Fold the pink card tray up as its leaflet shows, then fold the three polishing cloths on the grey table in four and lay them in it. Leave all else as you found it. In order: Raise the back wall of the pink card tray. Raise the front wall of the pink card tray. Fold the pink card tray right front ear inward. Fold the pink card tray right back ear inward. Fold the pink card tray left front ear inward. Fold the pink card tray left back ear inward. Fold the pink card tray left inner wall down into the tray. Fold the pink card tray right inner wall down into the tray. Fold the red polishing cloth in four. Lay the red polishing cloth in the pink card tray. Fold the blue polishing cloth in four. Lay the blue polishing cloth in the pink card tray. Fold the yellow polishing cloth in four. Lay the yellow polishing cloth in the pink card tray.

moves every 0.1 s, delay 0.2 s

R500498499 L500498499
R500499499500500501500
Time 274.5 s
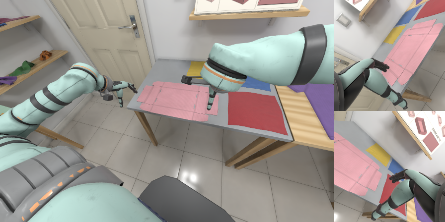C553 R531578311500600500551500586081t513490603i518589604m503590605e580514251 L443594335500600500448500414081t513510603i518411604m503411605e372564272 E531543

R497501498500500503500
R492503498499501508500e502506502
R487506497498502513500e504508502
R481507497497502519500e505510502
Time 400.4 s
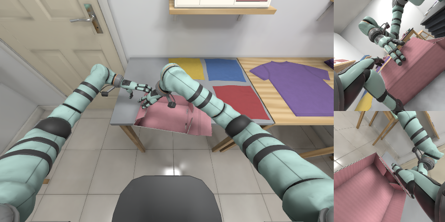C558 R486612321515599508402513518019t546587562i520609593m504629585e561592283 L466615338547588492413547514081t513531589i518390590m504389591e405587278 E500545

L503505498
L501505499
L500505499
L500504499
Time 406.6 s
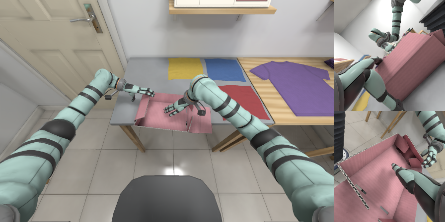C558 R518624318526596505405525519025t546587562i522621581m504629585e584598272 L467620338547588492413548514081t513531589i518390589m504389591e407590278 E500545

R500508499
R500506499 Li500502502
R500505499m500500499
R500504499
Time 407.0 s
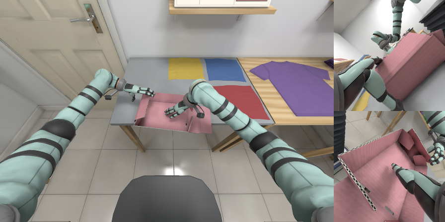C558 R518629318527596505405526519025t546587562i522621581m504629585e583600271 L467620338547588492413548514081t513531589i518390589m504389591e407590278 E500545

R500503500m500498502
Rm500499502
Rm500496505
Rm500497504
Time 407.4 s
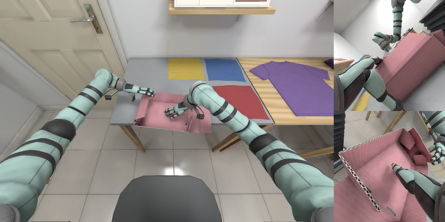C558 R518630319525597506405524519026t546587562i522621581m503631582e583601270 L467620338547588492413548514081t513531589i518390590m504389591e407590278 E500545

R500501499m501496505
Ri501500499m501496505 Li500502501
Rm501495506 L499499500500499501500
Ri501500500 L498500500
Ri500500501m501494507 L496500500501499501500
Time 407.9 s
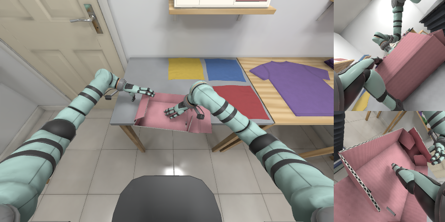C558 R518630319525597506405523519026t546587562i522621581m503631583e583601270 L467620338547588492413548514081t513531589i518390590m504389591e407590278 E500545

Rm501493507 L495500500501499502500
Rm501493508 L495500500500499502500
Ri500500499 L496501500500499502500
Ri500501498 L497501500500498502500
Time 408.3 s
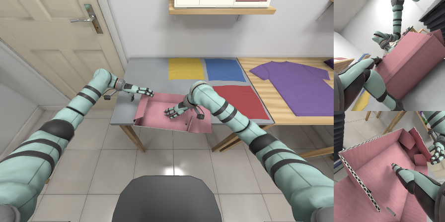C558 R518630319525597506405523519026t546587562i523621581m503630583e583601270 L465620338546589493412546513081t513531589i518389589m504389591e406590278 E500545

Ri500500499m502493508 L498501500i500503503
Ri500500501m502492508 L499502500501499502500
Rm502492509 L500503500501500503500i499504503
Rm502492509 L500504499500500503500i499505504
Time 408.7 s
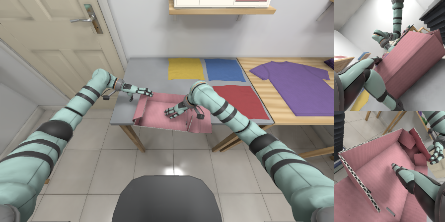C558 R518630319525597506405523519026t546587562i523621580m503630584e583601270 L464621339544590494411544511081t513531589i519388588m504389591e405590277 E500545

Ri499500500m502492509 L501504499500500503500i499506504
Ri500501499 L501503500501500503500i499506504
Rm502493508 L501503500i499506504
L500502500500500502500
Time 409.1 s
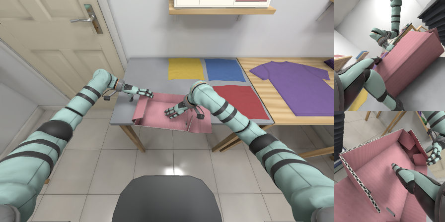C558 R518630319525597506405523519026t546587562i522621581m503630585e583601270 L464622339541591495410541512081t513531588i518389589m504389591e405590277 E500545

Rm502493507
Rm502492509 Li499505504
Rm502492508
Rm502492508
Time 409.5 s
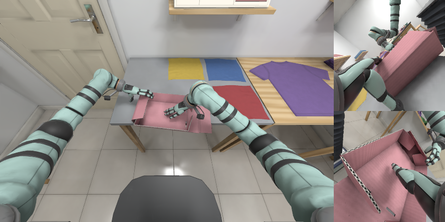C558 R518630319524597506405523519026t546587562i523622580m503630584e583601270 L464623339539592495409539512081t513531588i518390589m504389591e405590277 E500545

Rm502491509 L500501499500499501500
Rm502492507 L501502499500499502500
Rm502493507 L503504499500500504500i499505504
Rm502493506 L504504499501500505500
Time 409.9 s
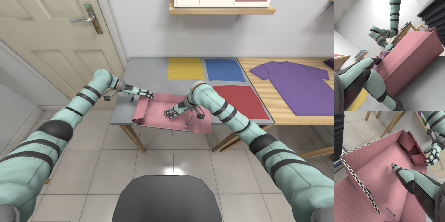C558 R518630319524597506404523519025t546587562i523622580m503628587e584601270 L464623338539592495409539511081t513531588i518390590m504389591e405590277 E500545

Rm502493506 L503504499501500505500
Rm502493505 L502505499501500506500
Rm503494504 L502505499501500506500
Rm503495504 L501505499501500506500
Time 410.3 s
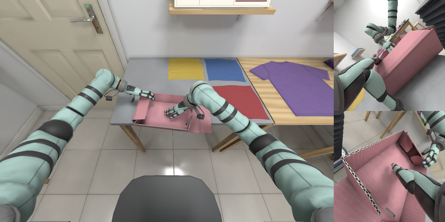C558 R518630319524597506404522519025t546587562i523622580m503628587e584601270 L465625338533594496406533512081t513531589i517390590m504389591e405590277 E500545

Rm503493505 L500505499501500506500
Rm502493505 L499505499501500506500
L499505500500500506500
Rm502493507 L499505500500500506500
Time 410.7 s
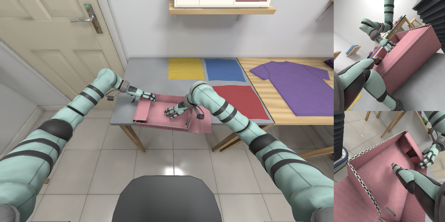C558 R518630319525597506405523519026t546587562i523622580m504630583e583601270 L466627338525597497404525512081t513531589i517390590m504389591e405589278 E500545

Rm502493508 L499504499501500505500i500505503
L499503499501500504500
Rm502492509 L499502500i501505503
hold
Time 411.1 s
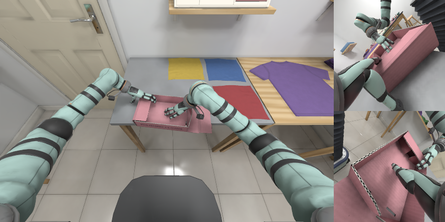C558 R518630319525597506405524519026t546587562i523622580m504630582e583601270 L465628338519598498403519513081t513531589i517391590m504389591e406588278 E500545

Rm502492509
Rm502492509
Rm502492510 Li500504503
L498501499500500502500i500503503
L498500499501500503500
Rm502491510 L497500500501500505500
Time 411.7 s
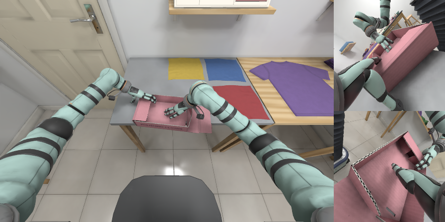C558 R518630319525597506405523519026t546587562i523622580m504630584e583601270 L465628338518598498402518512081t513531589i518391590m504389591e406588279 E500545

L496500500501500506500
Rm502490510 L496500499501500507500i501505504
L496500499501500507500
L495500500501500506500
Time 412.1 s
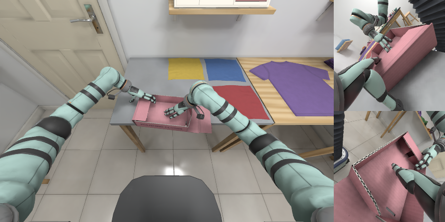C558 R518630319524597506405523519026t546587562i523622580m504630585e583601270 L464628338511599499401511512081t513531589i518389589m504389591e405587279 E500545

Rm501491509 L495500500501500506500i501506505
Rm501490510 L495501500501500506500i501507505
Li501508506
L496502499500501503500i500509506
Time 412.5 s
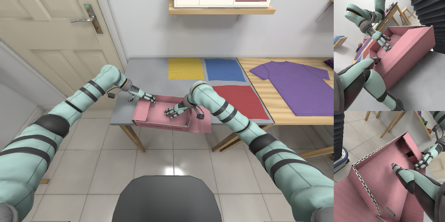C558 R518630319524597506404523519026t546587562i523622580m504629585e583601270 L463627338503600500401503512081t513531588i518387588m504389591e404585280 E500545

Li500510507
hold
Li501509507
Lt494498504
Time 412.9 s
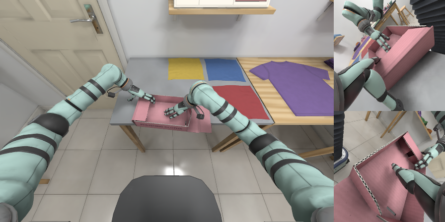C558 R517630319524597506404523519026t546587562i523622580m503630585e583601270 L463627338501600500401501513081t513531588i517389588m504389591e404584281 E500545

Rm502489510 Lt488488510
Lt490479512
Rm502489511 Lt496477509
Lt502471506
Lt505467505
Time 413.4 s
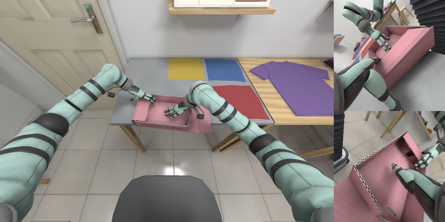C558 R517630319524597506404523519026t546587562i523622580m503629585e583601270 L463627338501600500401501513081t503519598i518389589m504389591e404584281 E500545

Rm502488511 Lt504477503
Lt502490501
hold
Lt499502500
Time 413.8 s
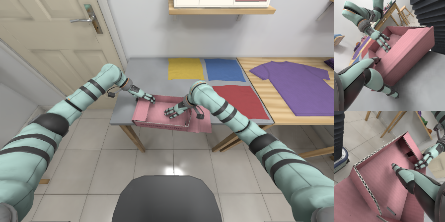C558 R517630319524597506404523519026t546587562i523622580m503629585e583601270 L463627338501600500401501513081t506485606i518389589m504389591e404584281 E500545

Rm502488511 Lt499503500
Lt500501500
Rm503488512 Lt500499500
hold
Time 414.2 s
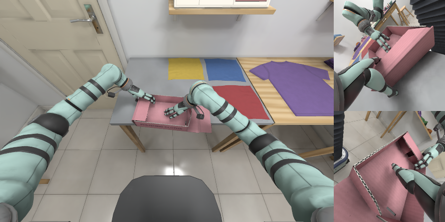C558 R517630319524597506404523519026t546587562i523622580m503629585e583601270 L463627338501600500401501513081t506484606i518389589m504389591e404584281 E500545

L497502500t500498500
L497500500
L498497499
L498495499
L499494499
